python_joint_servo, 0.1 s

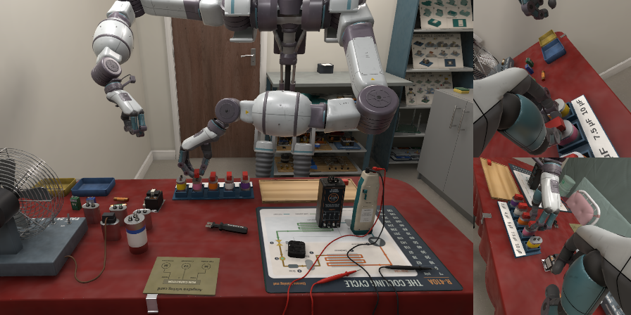R joints 59 103 -84 115 128 -34 -74, 375 -527 196, 1 -1 -100, 57 82 0, 10, tips 24 37 133, 26 80 136, 8 54 93. L joints 64 13 -90 104 41 -55 22, 429 -279 99, 0 -1 -100, -28 96 -2, 12, tips 22 -42 153, 34 -74 154, 10 -75 154. Torso joints 554. Base. Camera 1438 65 600, -90 -18 -39, -19 98 -1
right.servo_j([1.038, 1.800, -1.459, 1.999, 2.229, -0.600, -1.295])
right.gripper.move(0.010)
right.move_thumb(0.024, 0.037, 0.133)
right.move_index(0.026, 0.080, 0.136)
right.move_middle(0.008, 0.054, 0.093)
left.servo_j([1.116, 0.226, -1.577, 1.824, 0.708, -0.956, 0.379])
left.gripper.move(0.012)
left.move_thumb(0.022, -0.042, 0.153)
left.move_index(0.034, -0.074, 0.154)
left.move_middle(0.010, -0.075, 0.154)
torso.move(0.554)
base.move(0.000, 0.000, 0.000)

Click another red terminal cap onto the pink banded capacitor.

right.move_index(0.026, 0.079, 0.136)
right.move_middle(0.008, 0.054, 0.092)
left.servo_j([1.111, 0.226, -1.579, 1.818, 0.704, -0.950, 0.376])
left.gripper.move(0.000)
left.move_thumb(0.027, -0.075, 0.139)
left.move_index(0.031, -0.057, 0.148)
left.move_middle(0.008, -0.058, 0.146)
